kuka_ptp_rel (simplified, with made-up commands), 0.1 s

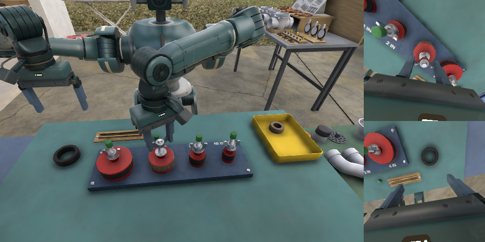R joints 121 62 -95 109 -68 107 -130, 389 -290 171, 0 0 -100, -1 -100 0, 110. L joints 119 2 -112 68 -55 84 -94, 498 -24 117, 0 0 -100, 47 -88 0, 48. Torso joints 268. Base. Camera 837 -4 473, -76 8 -65, 10 99 1

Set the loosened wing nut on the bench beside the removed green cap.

R: PTP_REL {A1 0.03, A2 0.07, A3 0.02, A4 0.08, A5 0.02, A6 0.01, A7 0.02}
L: PTP_REL {A1 0.91, A2 -0.27, A3 0.75, A4 -1.09, A5 0.57, A6 1.56, A7 -0.34}
L: GRIP(38.9)
